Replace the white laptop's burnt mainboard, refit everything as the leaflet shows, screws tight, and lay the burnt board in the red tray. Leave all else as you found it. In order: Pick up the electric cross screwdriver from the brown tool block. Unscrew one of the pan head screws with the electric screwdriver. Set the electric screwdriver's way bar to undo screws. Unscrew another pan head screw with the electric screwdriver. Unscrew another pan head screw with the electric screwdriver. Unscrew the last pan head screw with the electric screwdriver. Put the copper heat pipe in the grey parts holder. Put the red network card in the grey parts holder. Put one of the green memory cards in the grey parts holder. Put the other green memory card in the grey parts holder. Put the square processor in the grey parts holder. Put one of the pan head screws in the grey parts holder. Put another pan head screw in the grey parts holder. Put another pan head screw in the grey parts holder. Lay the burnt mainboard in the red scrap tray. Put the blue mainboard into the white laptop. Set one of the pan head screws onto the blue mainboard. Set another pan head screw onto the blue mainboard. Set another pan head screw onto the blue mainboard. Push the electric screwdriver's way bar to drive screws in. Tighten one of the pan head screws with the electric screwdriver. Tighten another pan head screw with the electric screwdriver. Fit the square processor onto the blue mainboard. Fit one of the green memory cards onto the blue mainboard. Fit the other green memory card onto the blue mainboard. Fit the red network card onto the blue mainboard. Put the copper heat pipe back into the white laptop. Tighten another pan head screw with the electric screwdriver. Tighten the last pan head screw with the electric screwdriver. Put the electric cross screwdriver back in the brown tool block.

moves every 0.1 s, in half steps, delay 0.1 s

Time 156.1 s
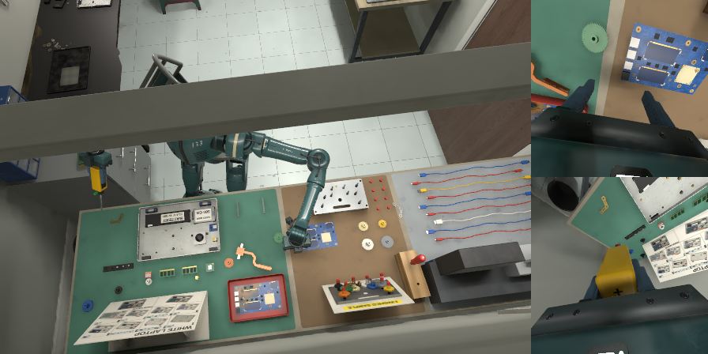C567 R319799374479582447593500464042e274788439 L517867325500600500599500513084e538799397

L566516567e509482567
L551534552
L528548529
L511548512
L502532501
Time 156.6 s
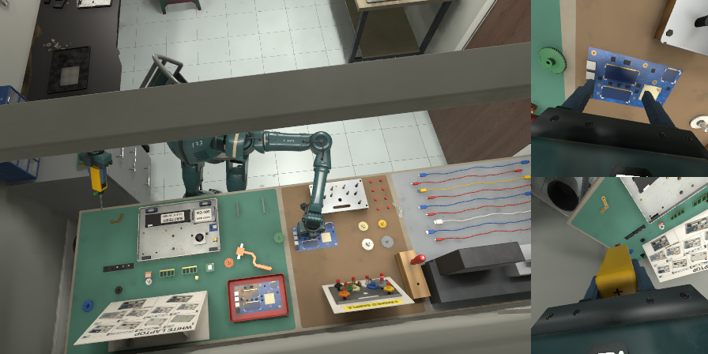C567 R319798374479582447593500464042e274788439 L532873340500600500599500514084e540795411

L502514501
hold
L500500500
hold
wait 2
L498506499
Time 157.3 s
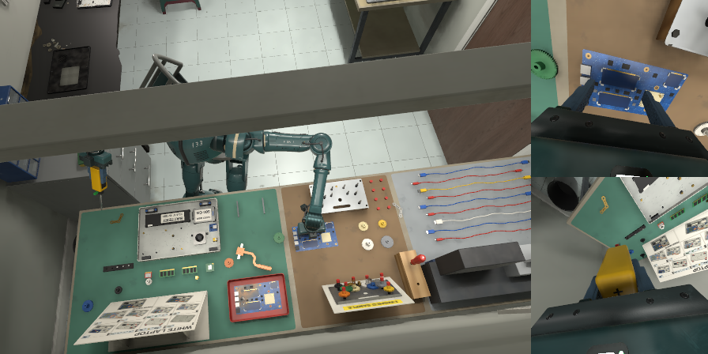C567 R319799374479582447593500464042e274788439 L532877340500600500599500514084e540795410

L498514499
L498524499
L499530502
L499526502
L500516500
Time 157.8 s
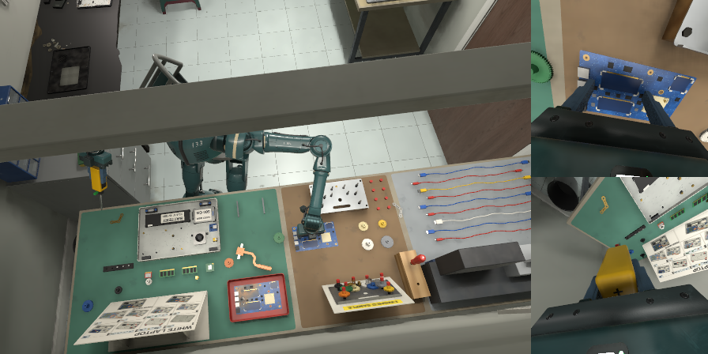C567 R319799374479582447593500464042e274788439 L532882340500600500599500514084e540796408

hold
hold
hold
L500502500500500500460
L500502500500500500460
L500502500500500500460
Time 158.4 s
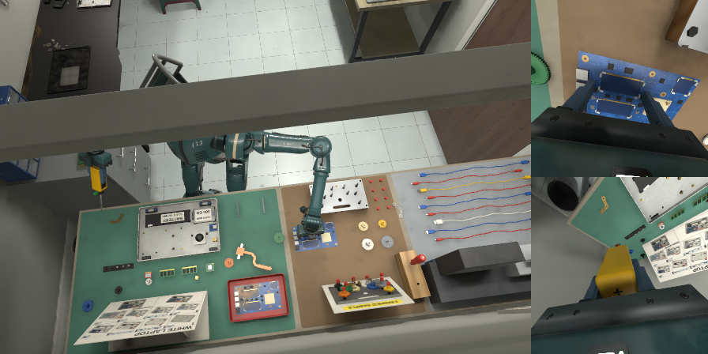C567 R319799374479582447593500464042e274788439 L532883340500600500599500514078e540796408

L500502500500500500460
L500502500500500500490
L500502500500500500490
L500500500500500500490
L500498500
L500490500
L500476500
L493454500
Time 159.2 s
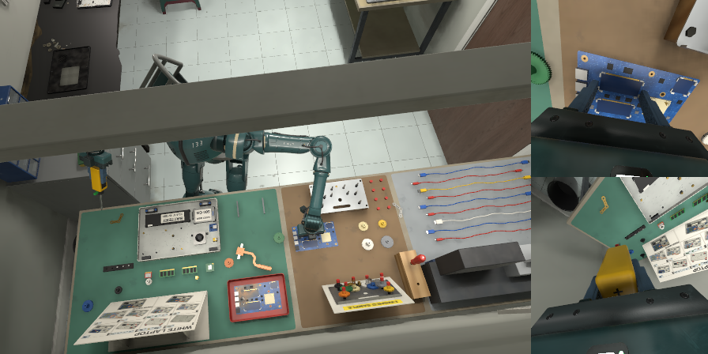C567 R319799374479582447593500464042e274788439 L532882340500600500599500514072e540796408

L478428500
L456418501
L434422501
L417440501
L404462502
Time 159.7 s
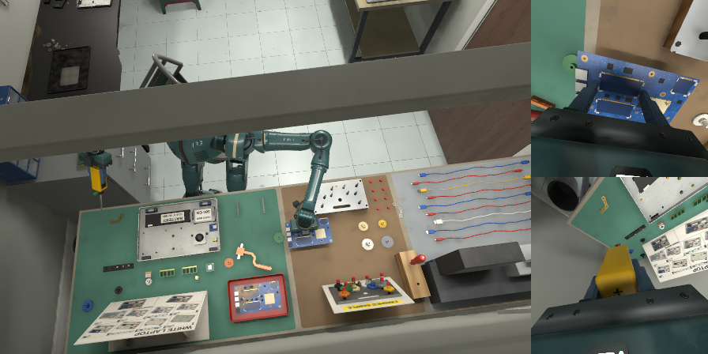C567 R319798374479582447593500464042e274788439 L521864340500600500599500514072e540794412

L394480502501502503500
L390492502501504503500
L390498502
L387498502500502500500
L387496502500502500500
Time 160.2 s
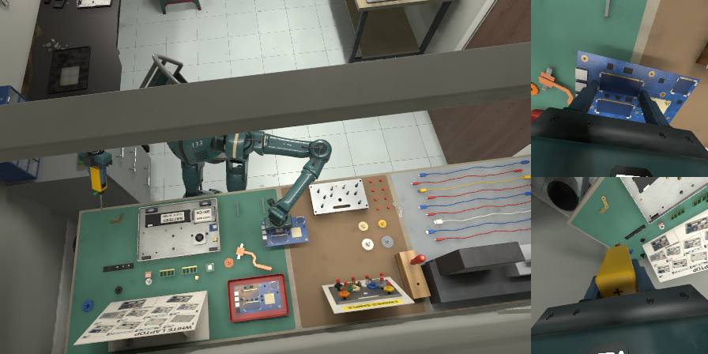C567 R319798374479582447593500464042e274788439 L494860341500600500599500512072e539797403

L390496502500504500500
L388498500499504502500e470528414
L387498502e459520408
L388496503499502502500e448520406
L388496503502504501500
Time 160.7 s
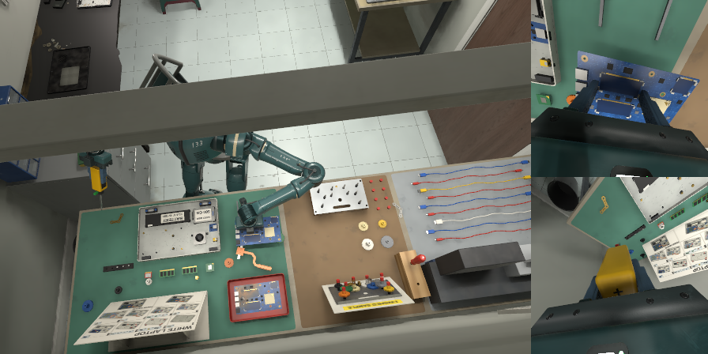C567 R319798374479582447593500464042e274788439 L465860342500600500600500510072e532804381

L390498502502504501500
L390498502
L388496503499502502500
L388496503499504502500
L388496503
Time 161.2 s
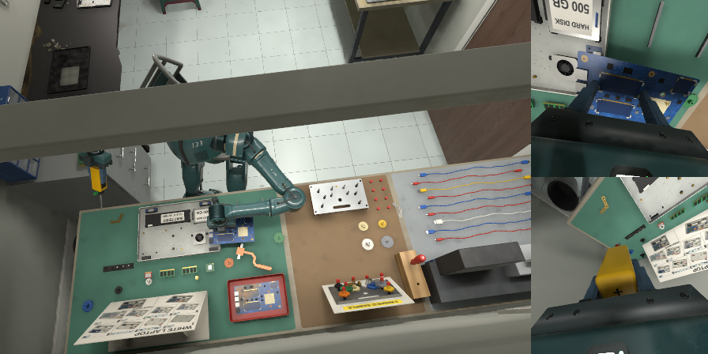C567 R319798374479582447593500464042e275788439 L436859342500600500600500507072e513810357

L391498503500504500500
L391498503
L388496503
L401496502499502502500
L426496502
